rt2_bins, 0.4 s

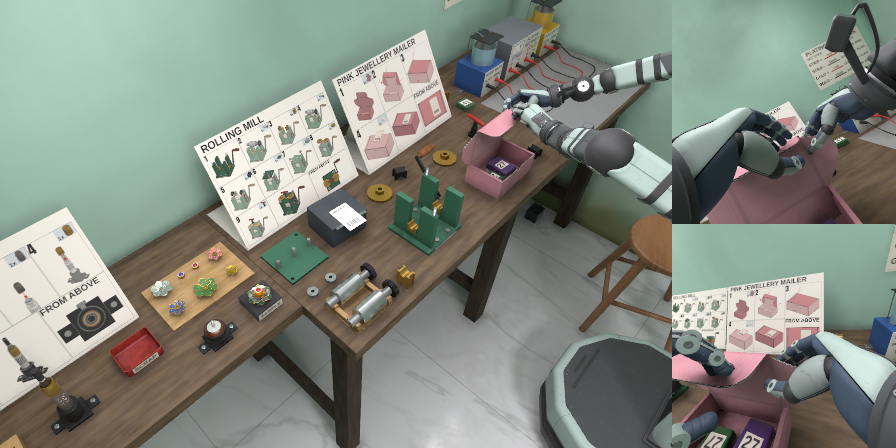R 705 -97 154, 17 84 -52, 99 -14 9, 24, tips 13 21 104, 17 57 105, 3 58 105, -11 57 102. L 645 -62 185, 56 -49 -67, -77 0 -64, 27, tips 13 -20 104, 17 -59 105, 4 -60 105, -10 -58 102. Base. Camera 199 1129 996, 49 -48 -72, -72 -70 -2

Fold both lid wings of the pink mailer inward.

0 126 114 135 127 129 128 178 128 128 128 128 128 128 128 128 128 128 128 128 144 165 154 105 165 121 180 128 132 130 128 128 129 128 128 129 128 128 128 128 128 128
